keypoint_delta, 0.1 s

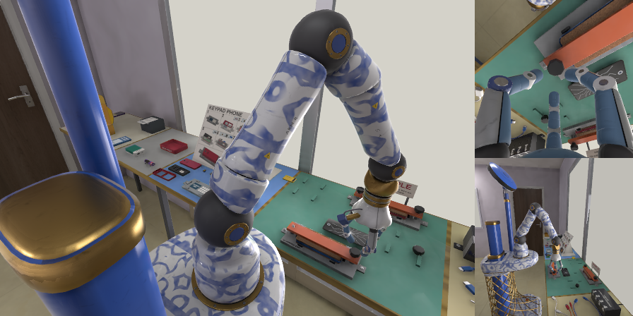R 328 538 478, 0 100 0, 20 0 98, 38, tips 0 -27 146, 24 13 147, -23 14 147. Base. Camera 623, -1 48 88, 100 3 0

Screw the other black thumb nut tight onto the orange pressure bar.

R534492506513499495488500506t500500500i500500500m500500500
